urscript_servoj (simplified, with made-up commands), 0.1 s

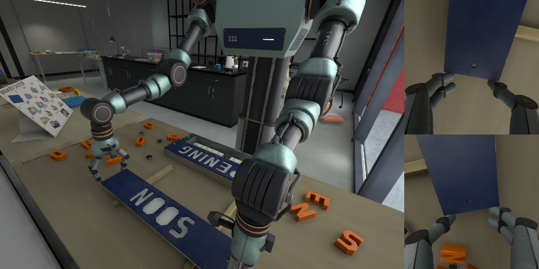R joints 37 2 45 1 -82 7, 600 -258 46, 0 -1 -100, 99 -14 0, 58, tips 0 -38 146, 12 38 147, -12 37 146. L joints 37 1 45 1 -82 7, 600 251 46, 0 1 -100, -99 -14 0, 58, tips 0 38 146, 12 -38 147, -12 -37 147. Torso joints 906. Base. Camera 828 301 479, -72 -52 -46, -60 80 3
right: servoj([0.6437, 0.0312, 0.7857, 0.0155, -1.4230, 0.1182])
right: rq_move(137)
right: set_thumb([0.000, -0.038, 0.146])
right: set_index([0.012, 0.038, 0.147])
right: set_middle([-0.012, 0.037, 0.146])
left: servoj([0.6466, 0.0213, 0.7811, 0.0107, -1.4255, 0.1229])
left: rq_move(137)
left: set_thumb([0.000, 0.038, 0.146])
left: set_index([0.012, -0.038, 0.147])
left: set_middle([-0.012, -0.037, 0.147])
set_torso([0.906])
set_base([0.000, 0.000, 0.0000])

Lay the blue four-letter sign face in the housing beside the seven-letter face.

right: servoj([0.5357, 0.0279, 1.0610, 0.0242, -1.5900, 0.1279])
right: rq_move(136)
right: set_thumb([0.000, -0.039, 0.146])
right: set_index([0.012, 0.037, 0.147])
left: servoj([0.5361, 0.0192, 1.0607, 0.0197, -1.5936, 0.1293])
left: rq_move(136)
left: set_thumb([0.000, 0.039, 0.146])
left: set_index([0.012, -0.038, 0.146])
set_base([0.000, 0.000, -0.0001])
